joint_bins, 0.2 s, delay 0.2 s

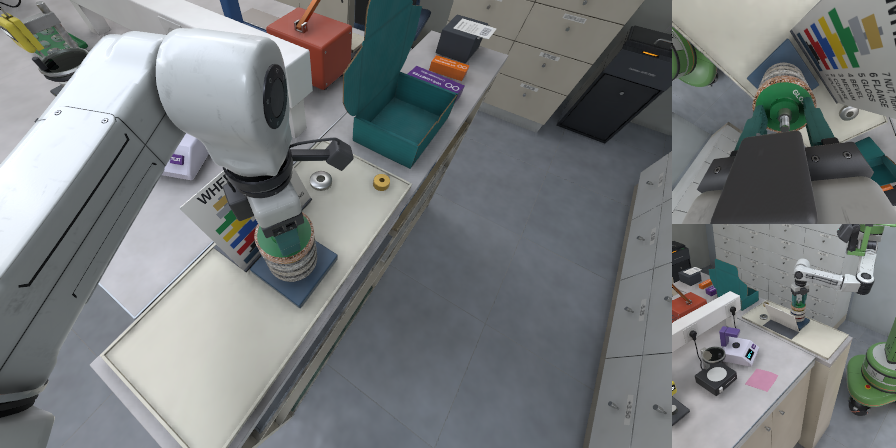R joints -90 81 85 96 -81 -96 -129, 692 311 162, 0 0 -100, 83 56 0, 54. Torso joints 535. Base. Head 8 60. Camera 508 204 519, 49 7 -87, 14 -99 0

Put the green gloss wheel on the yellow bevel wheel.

136 130 125 129 126 125 120 178 128 128 128 128 128 128
